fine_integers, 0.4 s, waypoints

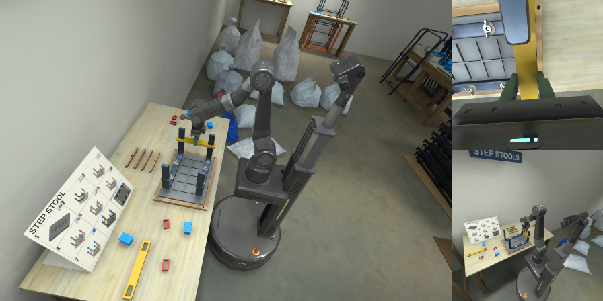R 442 -57 162, -1 0 -100, -1 -100 0, 33. Base. Camera 295 918 1047, -2 -73 -68, -98 -12 16
44215,-5717,16185,31410,-168,-111,3308,0,0,0

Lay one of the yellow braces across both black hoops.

44145,-5725,15403,31408,-167,-72,5608,-2,6,0
